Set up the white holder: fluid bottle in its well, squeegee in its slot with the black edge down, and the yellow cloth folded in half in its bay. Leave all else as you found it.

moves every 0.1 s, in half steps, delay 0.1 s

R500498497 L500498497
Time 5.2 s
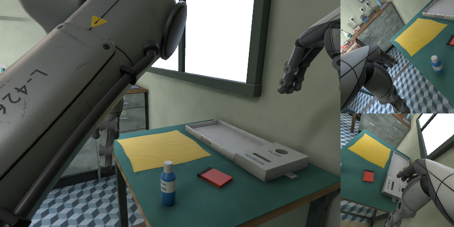C516 R563517343500600500474500597104t509490633i525612635m507613635r489613631e613532283 L476538333500600500526500403103t509510633i525388635m506387635r489387631e461533237

B500503498
B502510493
B504521486
B506532480
B507542474
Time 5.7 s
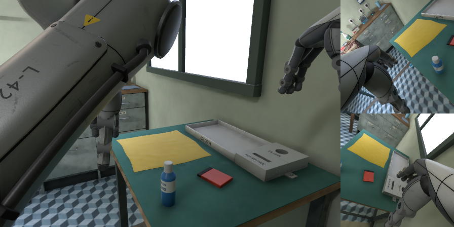C516 R561517342500600500477500597104t509490633i525612635m507613635r489613631e607532280 L474537335499600500523500403103t509510633i525388635m506387635r489387631e454533240

L493500497 B509550468
B511557462
B512562459
B513566457
B513569455
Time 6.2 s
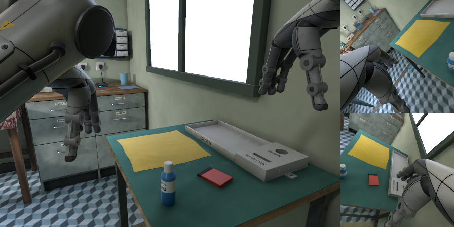C516 R547517338500600500491500600104t509490633i525612635m507613635r489613631e585532271 L460538343500600500509500400103t509510633i525388635m506387635r489387631e428533252

B513569455
B513569455
B513565458
B512560461
B510554465
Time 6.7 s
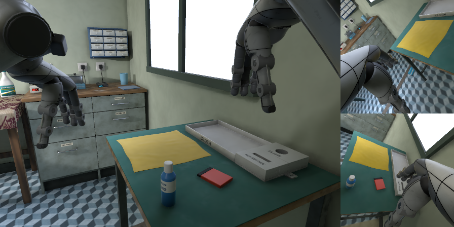C516 R530517336500600500506500600104t509490633i525612635m507613635r489613631e559532264 L445538355500600500494500400103t509510633i525388635m506387635r489387631e401533269

B508546469
B507537475
B505527483
B503517490
B501507495
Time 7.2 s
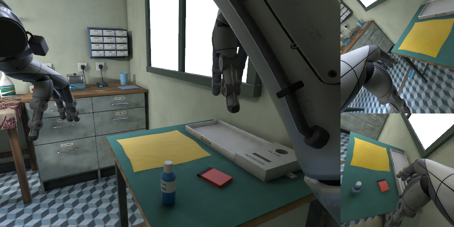C516 R522517336500600500514500599104t509490633i525612635m507613635r489613631e545533261 L439538362500600500486500401103t509510633i525388635m506387635r489387631e388533280

B502505495
B504509490
B508517484
B512524477
B515530471
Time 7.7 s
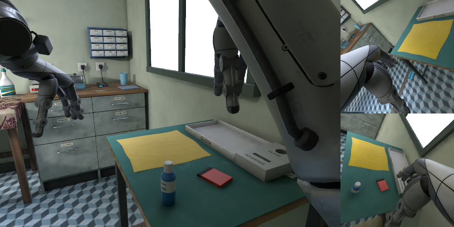C516 R523517337500600500519500598104t509490633i525612635m507613635r489613631e540532262 L440537366500600500481500402103t509510633i525388635m506387635r489387631e384533287

B518536465
B521542460
B523546454
B526551449
B528555446
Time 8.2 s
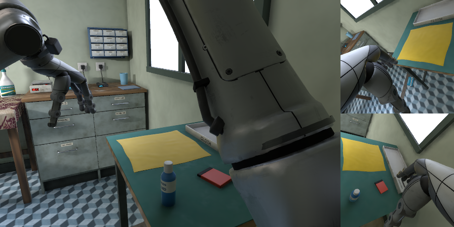C516 R519517341500600500534500594104t509490633i525612635m507613635r489613631e525532264 L442538383500600500466500406103t509510633i525388635m506387635r489387631e375533313

B530559443
B532562439
B534564437
B535566435
B535566434
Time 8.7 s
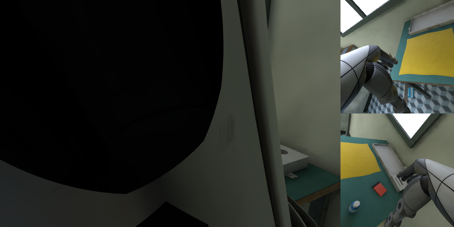C516 R515517350500600500555500583104t509490633i525612635m507613635r489613631e505532272 L450538409500600500444500417103t509510633i525388635m506387635r489387631e369533353

B535566434
B536567434
B535566436
B534564437
B532562439
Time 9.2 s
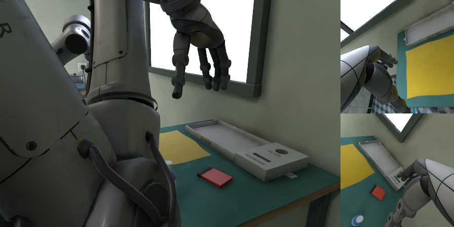C516 R513517358500600500572500570104t509490633i525612635m507613635r489613631e485532285 L463538429500600500428500430103t509510633i525388635m506387635r489387631e372533396

B531559442
B529555445
B527551449
B523547454
B521543459
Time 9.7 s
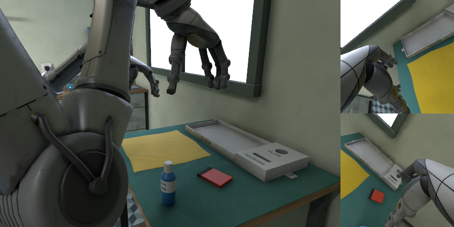C516 R514517365500600500584500554104t509490633i525612635m507613635r489613631e472532299 L478538445500600500416500446103t509510633i525388635m506387635r489387631e382533429

B518537464
B515531470
B512524476
B509518482
B506511489
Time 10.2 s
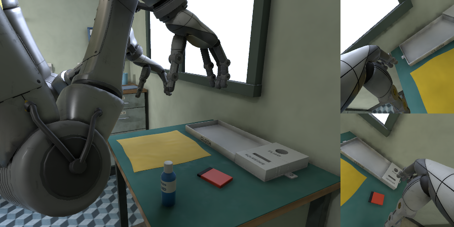C516 R514517368500600500589500545104t509490633i525612635m507613635r489613631e466533307 L487538452500600500411500455103t509510633i525388635m506387635r489387631e390533446

hold
hold
hold
hold
hold
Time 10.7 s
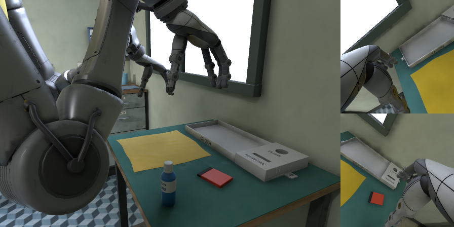C516 R514517368500600500589500545104t509490633i525612635m507613635r489613631e466532308 L488538451500600500411500455103t509510633i525388635m506387635r489387631e391533447

hold
R491518491t500503501i500497501m500497500r500497500 L496502495500512500500t500497501i500503501m500503500r500504500
R484540482t501507501i500493501m500493500r500493500 L492506489500526500500t501493501i500507501m500507500r500507500
R477562475t501509500i500490500m500490500r500490500 L490510483500538500500t501491500i500510500m500510500r500509500
R473574473t502510500i500490499m500489500r500490500 L489514481500546500500t502490500i500510499m500511500r500510500
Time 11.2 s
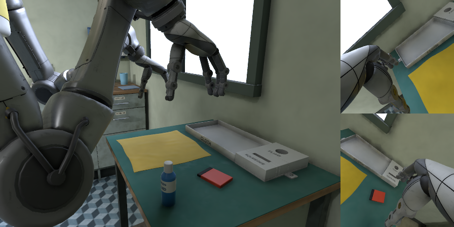C516 R512524366500600500589500545091t510497634i525604636m506606635r489606631e458535301 L487539450499600500405500470091t510503634i525396636m506394635r489394631e388532451

R471580469t502509500i500491499m500490500r500490500 L488516479499550498500t500497500i500499500m500502500r500505500
R469580463500502500500t502510500i500491500m500490500r500490500 L488516479499552498500t501481501i500509501m500507500r500505500
R464572457t502510500m500490500r500489500 L489516481499552498500t500498500i500504500m500503500r500502500
R460564455t501503500i500494500m500495500r500495500 L490516483497550500500t500501499i500501499r500502500
R465550461t501503500i500495500m500496500r500496500 L489512485497540500500t499502499i500498499m500501500
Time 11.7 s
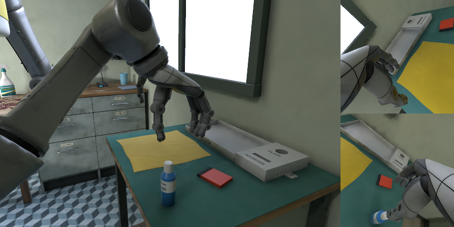C516 R502545355500600500590501544063t512511634i525590635m506590635r489590631e436536284 L484544445500600500402500519075t511494634i525402636m506403635r489401631e381528462

R473536470t500503500i500498500m500499500 L492508489497530500500t500502500m500499500
R486518483t501516499i500493500m500495500 L495504494500516500500
R493506493t500501500i500499500m500499500 L499502498500506500500t500502500m500499500
Rt500498500
Rm500501500 L499498498
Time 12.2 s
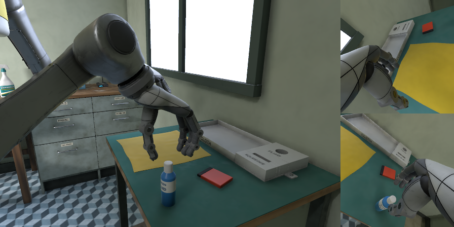C516 R500549352500600500590500544056t513515634i525587635m506588635r489589631e429535279 L483545444500600500404500529076t511495634i525403635m506402635r489402631e380526466

hold
Rt500499500
hold
R499498498 L498496497
hold
hold
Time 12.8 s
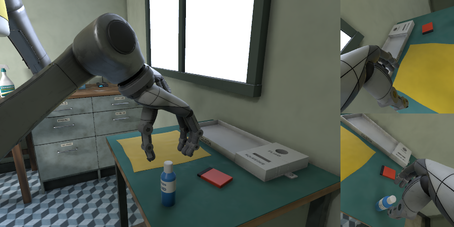C516 R500549352500600500590500544057t513514634i525587635m506588635r489589631e429535279 L483545443500600500404500529076t511495634i525403635m506402635r489402631e380526466

hold
R500514490t501504500i500497500m500496500r500496500e497494485
R504532485t501505500i500495500m500495500r500495500e487492475
R502546486t501505500i500495500m500495500r500495500e479492478
R498550494t501504500i500495500m500495500r500495500e478496486
R497548500t501504500i500496500m500496500r500495500e480498492 L497500500
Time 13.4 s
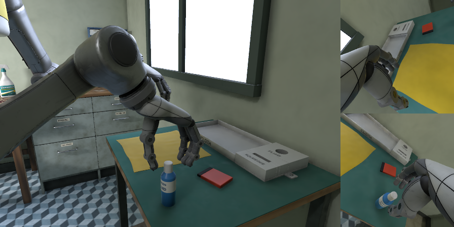C516 R500556350499600500590501544047t513519634i525582635m506582635r489583631e425533275 L483545443500600500404500529076t511495634i525403635m506402635r489402631e380526466

R497542500t499500500i500499500m500499500r500497500e484498495
R499532498t500508499i500495499m500497499e488498497
R499520498t500501500i500499500m500499500e493500497
R499510498t500503500i500498500m500499500
Rt500498500i500501500
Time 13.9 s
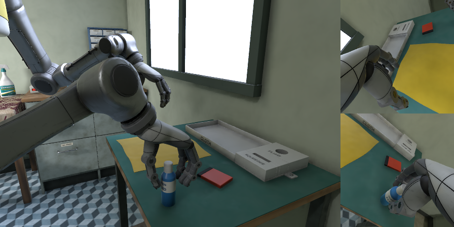C516 R500565350500600500590501544038t514524634i525578635m506578635r489579631e423533274 L483545443500600500404500529076t511495634i525403635m506402635r489402631e380526466

Rt500499500i500501500
hold
Rt500501500i500499500m500499500r500498500
Rt501504500i500496500m500495500r500495500
Rr500495500
Ri500496500m500495500r500495500
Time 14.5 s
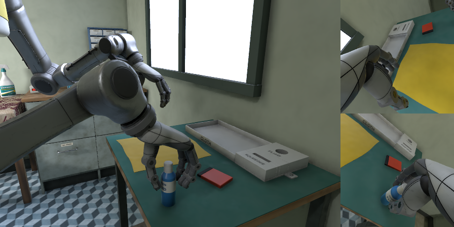C516 R500565350500600500590500544032t515526634i525575635m506575635r489575631e422533274 L483545443500600500404500529076t511495634i525403635m506402635r489402631e380526466

Rt500503500i500496500m500495500r500495500
Ri500496500m500495500r500495500
Rt500503500i500496500m500495500r500495500
Rt500501500i499500500m501500500r500496500
Rt500507498i500497499m500499499
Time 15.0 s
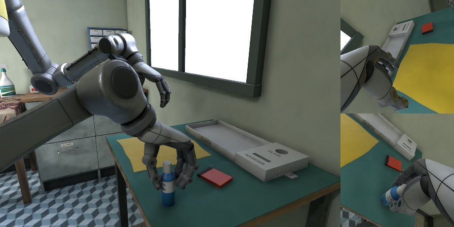C516 R500565350500600500590500544027t515527634i525572635m507570636r489568631e422533274 L483545443500600500404500529076t511495634i525403635m506402635r489402631e380526466

Rt501514496i499494498m500497498
R501496502t501516496i499491498m499495498
R513478508t501515496
R526458516t501515496i499490497m500494498r500499500
R547442528t501514496i499489497
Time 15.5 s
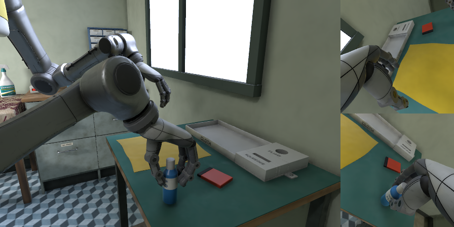C516 R503561352500600500590500544024t515531633i525572635m506570635r489566631e427534276 L483545443500600500404500529076t511495634i525403635m506402635r489402631e380526466

R563436536t501514496
R577450545t501515496
R587468548t501515496
R589480552502500499500t501515496
R591482550t501515496
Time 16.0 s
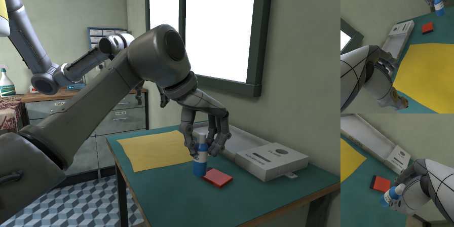C516 R524551363499600500590501544024t515530633i525572635m506569635r489566631e450535290 L483545443500600500404500529076t511495634i525403635m506402635r489402631e380526466

R590488553t500515496e585484552
R590490553t500515496e582480552
R589494552500502497500t500515496e575476552
R592498552t500515496
R591500550t500515496
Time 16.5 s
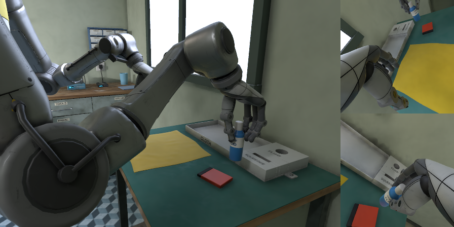C516 R548549377499600500590501544024t515530633i525572635m506569635r489566631e472530304 L483545443500600500404500529076t511495634i525403635m506402635r489402631e379526466

R591502550t500515496
R589502552t500515496
R589504552t500515496
R584506548t500515496
R575508542t500515496
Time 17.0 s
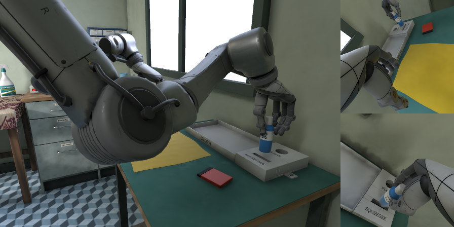C516 R574551391499600500590501544024t515530633i525572635m506569635r489566631e488519319 L483545443500600500404500529076t511495634i525403635m506402635r489402631e379526466

R558510532t500515496
R542514524t500515496
R528514515t500515496m500496499
R519510509t500515496
Rt500515496
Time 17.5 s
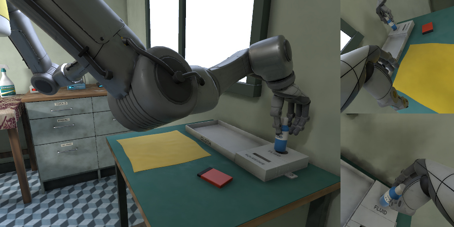C516 R583554396500600500590500543024t515530633i525572635m506569635r489566631e495513327 L483545443500600500404500529076t511495634i525403635m506402635r489402631e379526466

Rt500515496
Rt500515496
Rt500515496
R499500498t500515496
R500502497502500499500t500515496
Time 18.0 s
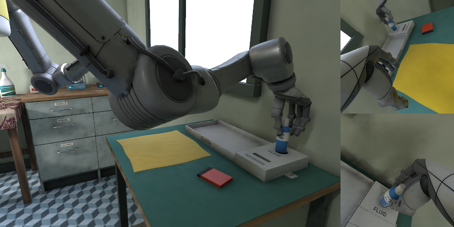C516 R583554396500600500590500543024t515530633i525572635m506569635r489566631e495513327 L483545443500600500404500529076t511495634i525403635m506402635r489402631e379526466

R502506496504500499500t500515496
R504508492504500499500t500515496
R504508492504500499500t500515496
R501508494504500499500t500515496
R499508498t500515496
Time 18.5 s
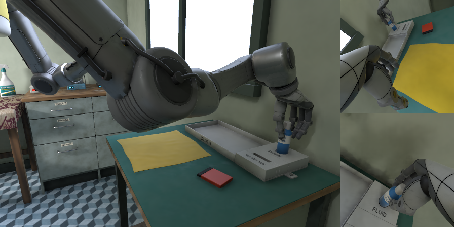C516 R584557395501600504590498544024t515530633i525572635m506569635r489566631e494514326 L483545443500600500404500529076t511495634i525403635m506402635r489402631e379526466

R499510498t500515496
R499510498t500514496
R499510498t500515496
R497510500t500515496
R497510500t499515496
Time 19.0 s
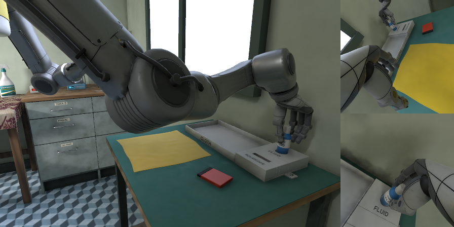C516 R584560395501600504590498543024t515530633i525572635m506569635r489566631e493514326 L483545443500600500404500529076t511495634i525403635m506402635r489402631e379526466

R499510498t499515496
R499510498t499515496
R499510498t499515496
R499510498t499515496
R499498498t499515496
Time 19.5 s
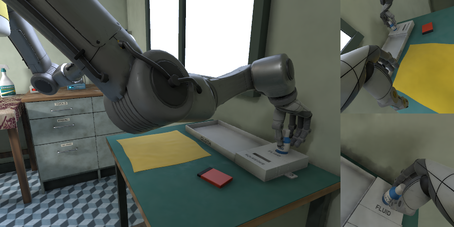C516 R584562395501600504590497543024t515530633i525571635m506569635r489566631e493514327 L483545443500600500404500529076t511495634i525403635m506402635r489402631e379526466

Rt499515496
Rt499515496
Rt499515496
Rt499515496
Rt499515496
Rt499515496
R500502497t499515496
R500508497t499515496
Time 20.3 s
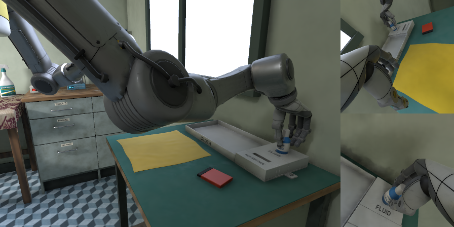C516 R584562395501600504590497544024t515530634i525571635m506569635r489566631e493514326 L483545443500600500404500529076t511495634i525403635m506402635r489402631e379526466

R500512497t499515496
R500514497t499515496
Rt499515496
R500500497t499515496
Rt499516496i499491498
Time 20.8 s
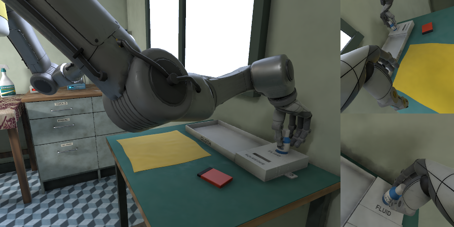C516 R584562395501600504590497544024t515529634i525571635m506568635r489566631e493514327 L483545443500600500404500529076t511495634i525403635m506402635r489402631e379526466

Rt499516496
Rt499516496
Rt499516496
Rt499516496
R499496498t499516496
R499488498t499516496
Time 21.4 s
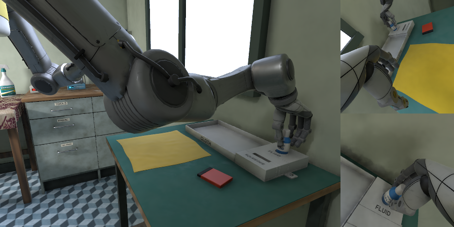C516 R585562395501600504590498543024t515529634i525571635m506568635r489566631e493514327 L483545443500600500404500529076t511495634i525403635m506402635r489402631e379526466

R499478498t499515496
R497468500t499515496
R497468500t499515496
R496474498t499515496
R497484500t499515496
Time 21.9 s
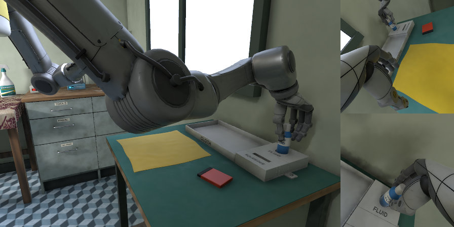C516 R584556395501600504590497543024t515530634i525571635m506569635r489566631e494514326 L483545443500600500404500529076t511495634i525403635m506402635r489402631e379526466

R499492498t499515496
Rt499515496
Rt499515496
Rt499515496
R497500500t499515496
R497504500t499515496
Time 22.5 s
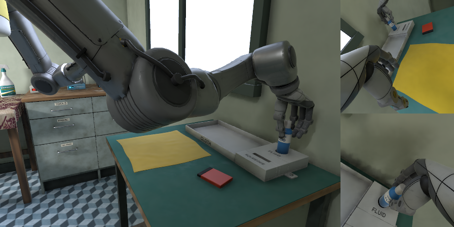C516 R584555395501600504590497543024t515530634i525571635m506569635r489566631e494514326 L483545443500600500404500529076t511495634i525403635m506402635r489402631e379526466

R497508500t499515496
R499510498t499515496
R499510498t499515496
R499510498t499515496
R497510500t499515496
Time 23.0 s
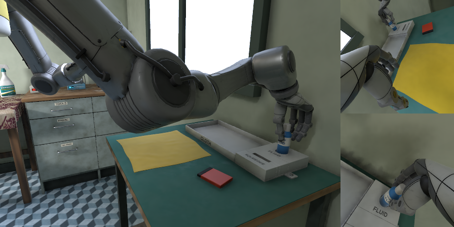C516 R585558395501600504590498543024t515530634i525571635m506569635r489566631e493514326 L483545443500600500404500529076t511495634i525403635m506402635r489402631e379526466

R499510498t499515496
R499510498t499515496
R499508498t499515496
R499508498t499515496
R499510498t499515496i498490497
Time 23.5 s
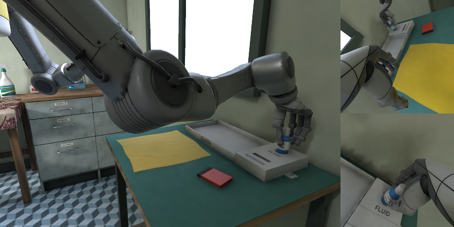C516 R585561395501600504590498543024t515530634i525571635m506569635r489566631e493514327 L483545443500600500404500529076t511495634i525403635m506402635r489402631e379526466

R499510498t499515496
R499510498t499515496
R499498498t499515496
Rt499515496
Rt499515496
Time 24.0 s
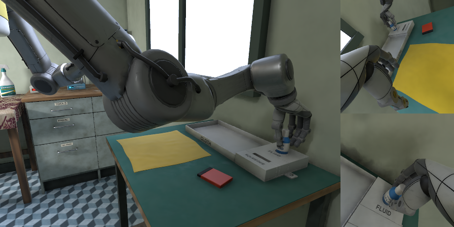C516 R584562396501600504590498543024t515529634i525571635m506568635r489566631e493514327 L483545443500600500404500529076t511495634i525403635m506402635r489402631e379526466

Rt499516496
Rt499516496
Rt499515496
R499500498t498513497i499492498m500498499
R500504497t498510498i500493498
R500510497t498511497
R500512497t498514496i499492497
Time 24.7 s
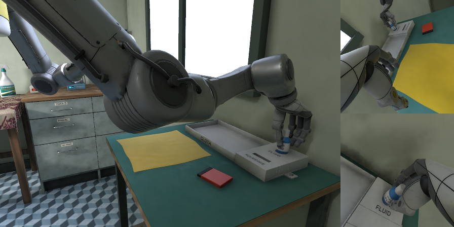C516 R585562395501600504590497543024t515529634i525570635m506568635r489566631e493514327 L483545443500600500404500529076t511495634i525403635m506402635r489402631e379526466

Rt499517496i498492498
Rt499517496
Rt499517496
Rt499517496
R499498498t499517496
Rt499517496
